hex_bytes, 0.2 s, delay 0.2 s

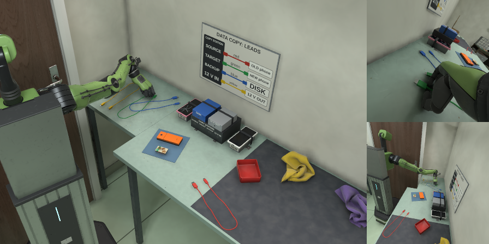R -186 1309 1775, 9 99 10, 76 0 -65, 10, tips 17 29 106, 18 64 108, 6 44 74, -10 41 66. Base. Camera 1305, 1 65 76, 100 -1 0

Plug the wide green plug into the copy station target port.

7EB80C841800800800E5A800800800800800800800800800800800800800800800
